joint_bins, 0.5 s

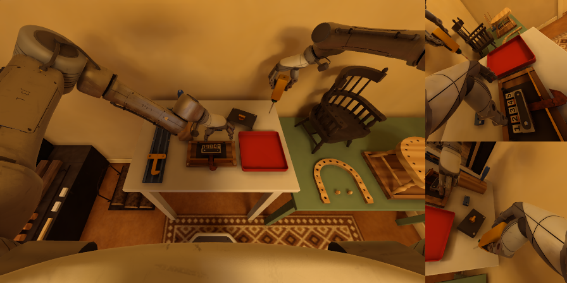R joints 80 63 -86 81 121 -45 -44, 739 -291 223, 4 -2 -100, 43 90 0, 36, tips 14 23 134, 24 75 135, 7 75 135, -11 75 131. L joints 86 36 -120 101 25 -8 62, 569 -27 76, 2 -2 -100, -25 97 -3, 97, tips 10 5 133, 25 -108 136, 6 -108 135, -11 -44 71. Torso joints 845. Base. Head 0 55. Camera 130 -2 682, 57 0 -82, 0 -100 0

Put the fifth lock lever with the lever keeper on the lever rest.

128 128 128 127 128 128 128 51 128 127 128 128 128 128 128 128 128 128 128 128 124 130 110 127 114 158 100 238 128 128 128 128 128 128 128 128 128 128 128 128 128 128 128 128 128 128
